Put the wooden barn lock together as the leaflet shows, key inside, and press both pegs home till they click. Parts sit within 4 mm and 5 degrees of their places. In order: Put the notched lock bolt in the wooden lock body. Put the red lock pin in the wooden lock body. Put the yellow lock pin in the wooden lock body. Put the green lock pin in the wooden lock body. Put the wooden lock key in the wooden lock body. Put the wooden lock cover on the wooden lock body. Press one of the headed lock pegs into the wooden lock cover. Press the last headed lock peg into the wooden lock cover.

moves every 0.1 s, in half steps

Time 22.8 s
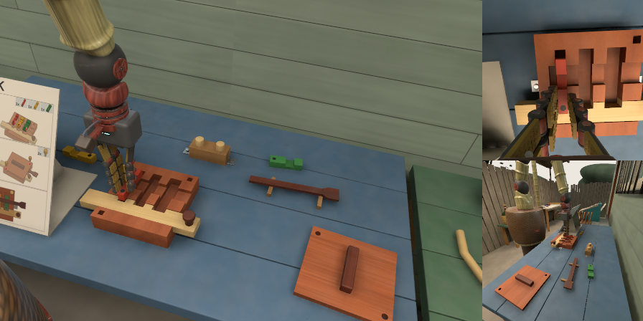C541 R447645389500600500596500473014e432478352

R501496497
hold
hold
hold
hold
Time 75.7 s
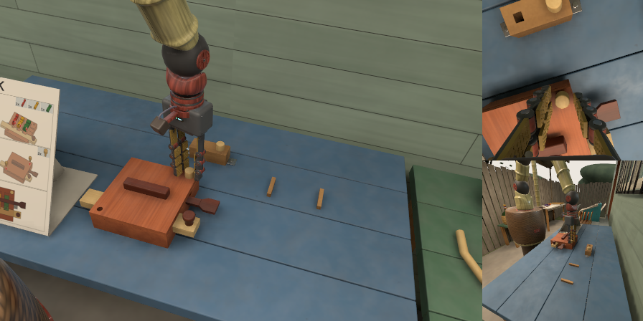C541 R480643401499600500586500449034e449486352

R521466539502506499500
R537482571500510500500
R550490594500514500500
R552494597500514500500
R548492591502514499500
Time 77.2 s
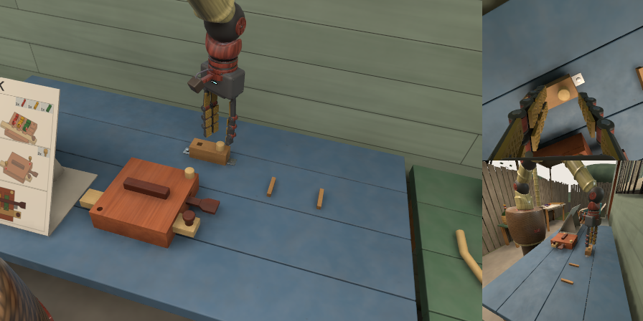C541 R496642432499600500577501437048e455501365

R501532494
R499524496
R501512497
R501504497
hold
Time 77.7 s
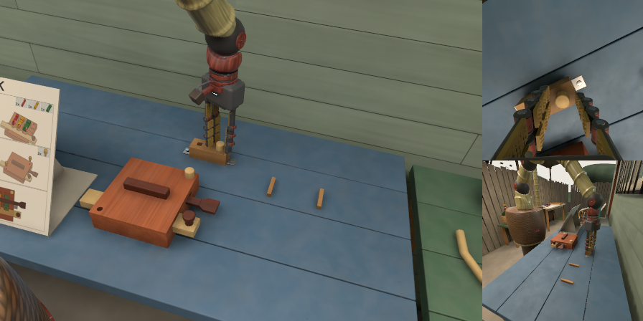C541 R496648432499600500578501437039e456505367

hold
hold
R501496497502500499471
hold
hold
hold
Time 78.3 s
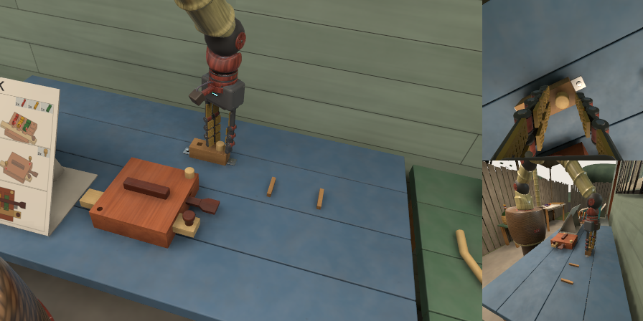C541 R496648432500600501578501437038e456505367

hold
hold
hold
hold
hold
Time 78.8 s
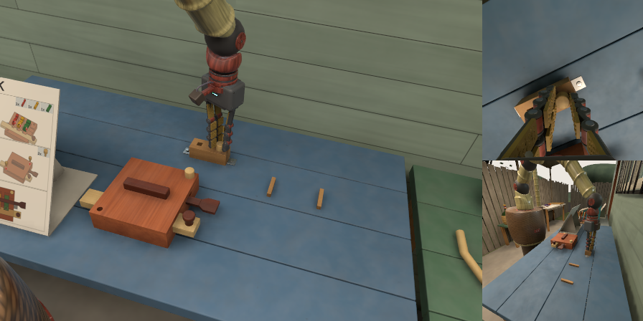C541 R496648432500600500578501437020e456505367

hold
R498490497
R498476497
R501454497
R501428497
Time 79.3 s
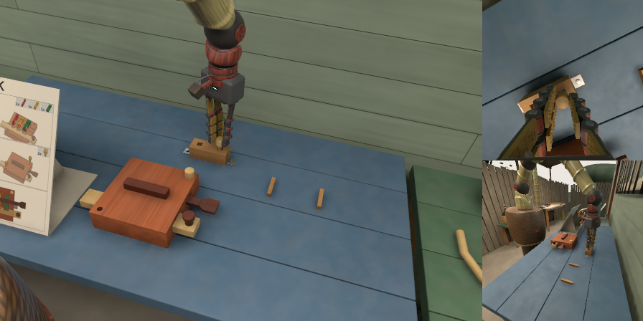C541 R496642432500600501578501437019e455502365

R498412494498502501500
R490408488498506501500
R469424468498508501500
R439452440500512500500
R413478416500514500500
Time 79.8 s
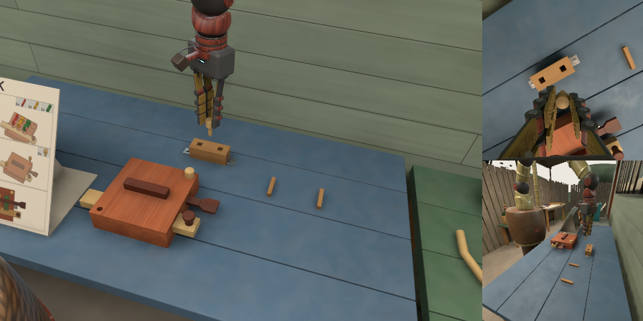C541 R487625423500600501573500431019e448486357

R405492407498514501500
R406496408498514501500
R407500410498516501500
R408500407499516503500
R406500408499514503500
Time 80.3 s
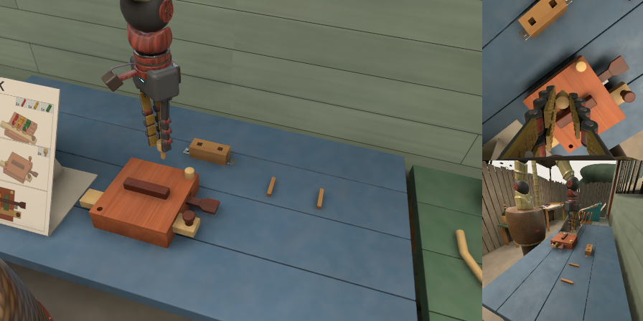C541 R466625402501600501564500423019e436472344

R406500408499514503500
R406500408498516501500
R409504409498516501500
R407514410499514503500
R427528428499512503500
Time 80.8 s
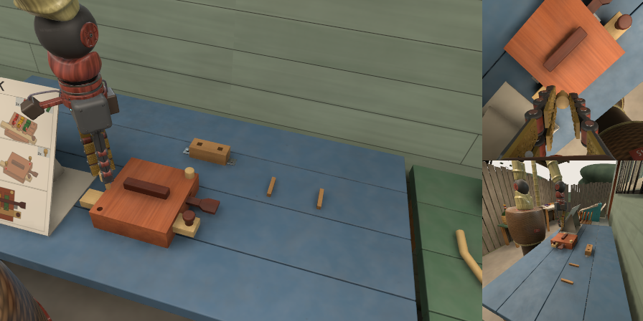C541 R442626379501600501553500415019e424464333

R461540459499510503500
R488540486
R501530497498502501500
R502512499
hold
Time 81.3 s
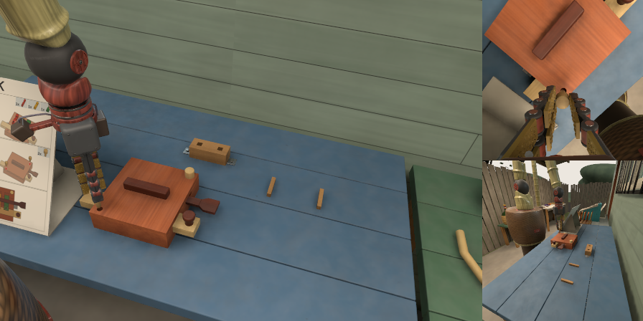C541 R437635374500600500549500413019e424468337

hold
hold
hold
R503500501
R504502499
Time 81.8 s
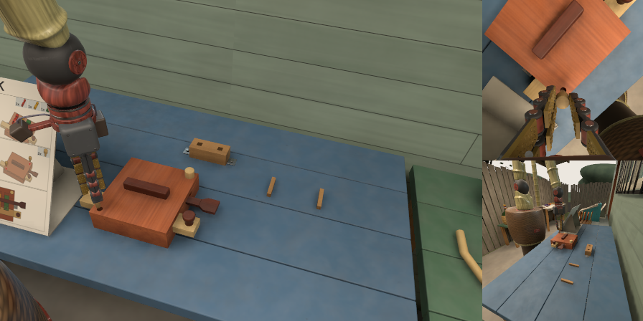C541 R437635374500600500549500413019e424468337

R503504498
R502506496
R502508496
R501508497
R501508497
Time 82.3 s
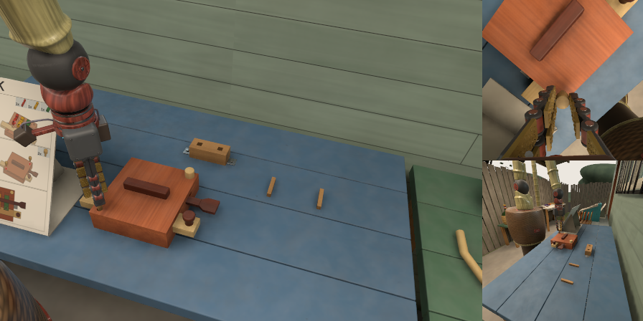C541 R437638374500600500549500413019e425470339

R501508497
R501508497
R501506497
R499506496
hold
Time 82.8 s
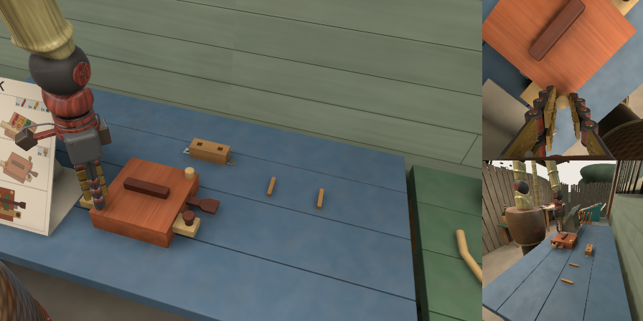C541 R437639374500600500549500413019e425471341

R501502497
hold
hold
R501510497
R501520497
R501526497
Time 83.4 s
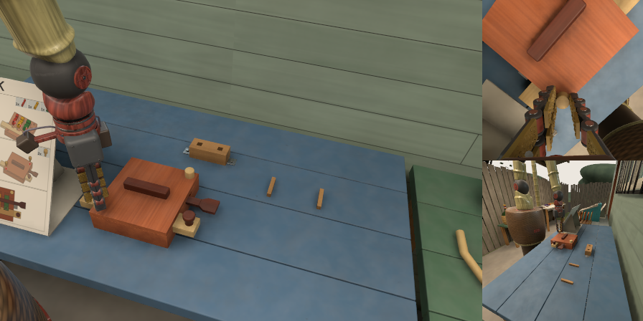C541 R437641374500600500549500413019e426473342

R501530497
R501528497
R501522497
hold
hold
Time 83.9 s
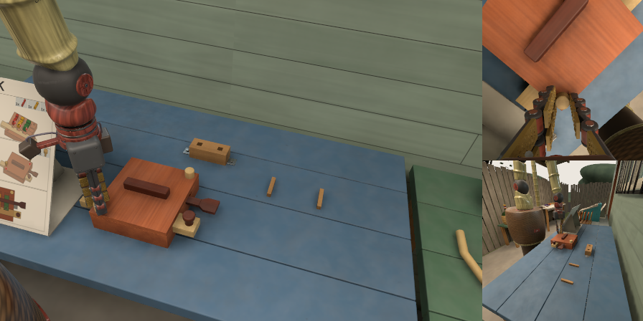C541 R437644374500600500549500413020e427475345

R501508497
R501500497
R501498497
hold
hold
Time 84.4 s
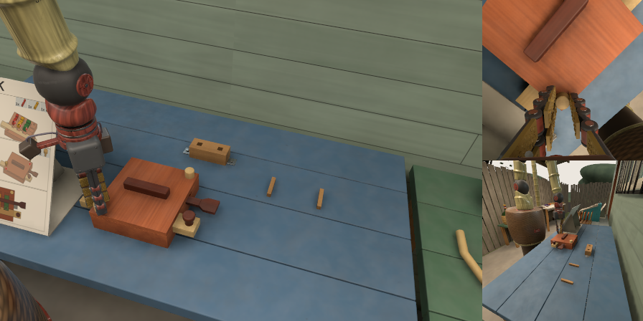C541 R437644374500600500549500413019e427475344

R501498497500500500515
hold
hold
hold
hold
hold
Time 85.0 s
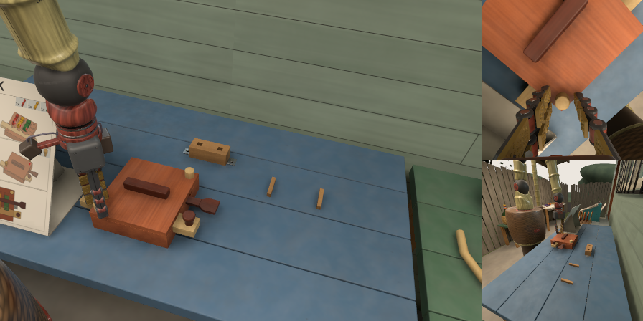C541 R437644374500600500549500413035e427475344

hold
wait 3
R501480497502500499535
R503460498
R517436493
R530420487
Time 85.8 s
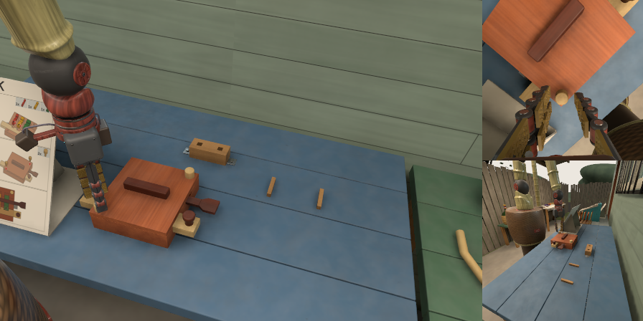C541 R438637373500600500549500413038e425470339

R542410484
R547410484
R545416485498500501500
R540424488
R531442489
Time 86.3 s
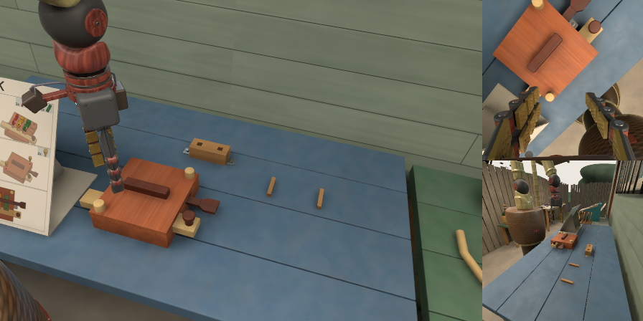C541 R449616371499600501549501413070e424457321

R521462491
R508482495
hold
R501498497
hold
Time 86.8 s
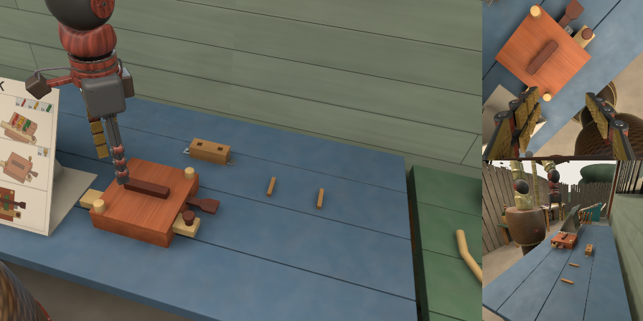C541 R452612370500600500549500413070e423455318

hold
hold
hold
hold
hold
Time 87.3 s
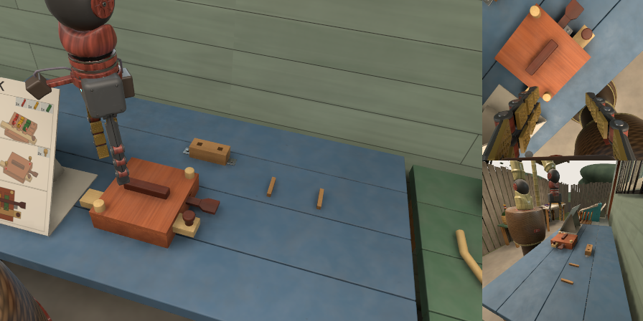C541 R452612370500600500549500413070e423455318

hold
hold
hold
hold
hold
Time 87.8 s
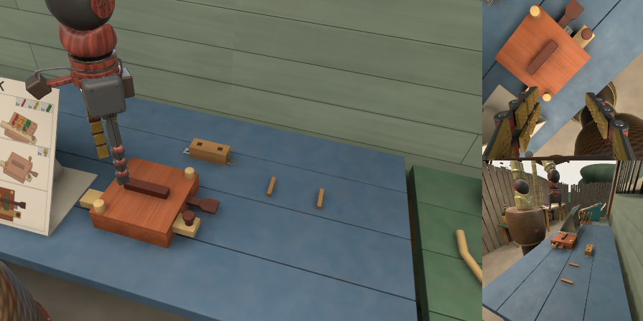C541 R452612370500600500549500413070e423455318

done
